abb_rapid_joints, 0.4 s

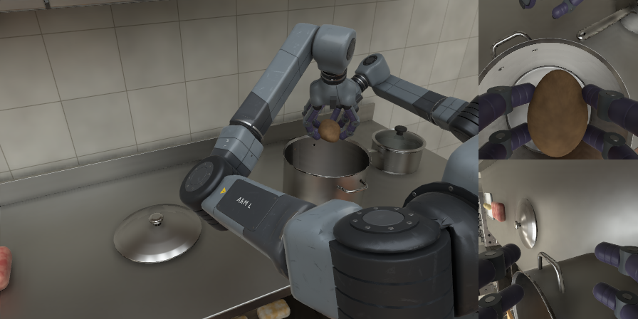R joints 69 25 -40 24 -79 99 -99, 795 -193 196, -5 83 -56, 4 -55 -83, 71, tips 23 -45 176, 22 45 176, -22 45 176, -22 -46 176. L joints 70 14 -53 87 -121 98 -64, 633 -121 260, 27 -25 -93, -54 -84 6, 42, tips 22 31 176, 22 -30 176, -22 -33 176, -22 33 176. Torso joints 710. Camera -105 462 699, 80 -33 -50, -40 -92 -2
T_ROB_R: MoveAbsJ [69.3,25.0,-39.9,23.9,-79.0,98.5,-99.3], vmax, fine, tool0;
T_ROB_R: g_MoveTo 71.1;
T_ROB_R: Set_thumb [22.6,-45.2,176.0];
T_ROB_R: Set_index [22.1,45.2,175.8];
T_ROB_R: Set_middle [-22.1,45.3,175.7];
T_ROB_R: Set_ring [-22.1,-45.5,175.7];
T_ROB_L: MoveAbsJ [70.0,13.7,-52.5,86.7,-121.0,98.4,-64.4], vmax, fine, tool0;
T_ROB_L: g_MoveTo 41.6;
T_ROB_L: Set_thumb [22.3,30.5,175.6];
T_ROB_L: Set_index [22.1,-30.2,175.6];
T_ROB_L: Set_middle [-22.1,-33.5,175.6];
T_ROB_L: Set_ring [-22.1,33.0,175.8];
Set_torso [710.2];

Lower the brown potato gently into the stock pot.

T_ROB_R: MoveAbsJ [69.3,25.0,-39.9,24.0,-78.9,98.5,-99.2], vmax, fine, tool0;
T_ROB_R: g_MoveTo 71.5;
T_ROB_R: Set_thumb [22.6,-45.3,176.0];
T_ROB_R: Set_index [22.1,45.6,175.8];
T_ROB_R: Set_middle [-22.1,45.9,175.8];
T_ROB_R: Set_ring [-22.1,-45.8,175.8];
T_ROB_L: MoveAbsJ [67.6,14.3,-54.5,86.2,-122.4,94.9,-65.0], vmax, fine, tool0;
T_ROB_L: g_MoveTo 27.0;
T_ROB_L: Set_thumb [22.1,16.6,171.4];
T_ROB_L: Set_index [22.1,-9.1,168.9];
T_ROB_L: Set_middle [-22.1,-12.0,169.4];
T_ROB_L: Set_ring [-22.1,11.8,169.6];
